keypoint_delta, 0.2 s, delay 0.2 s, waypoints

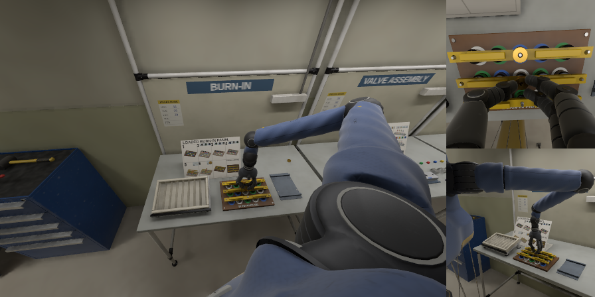R 145 807 583, 1 100 -1, 100 -1 1, 12, tips 0 -17 176, 15 18 177, -15 17 177. Base. Camera 888, 0 64 77, 100 0 0

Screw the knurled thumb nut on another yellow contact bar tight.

R501500498504500476492501527t500498501i500500500m500501500 B500500500
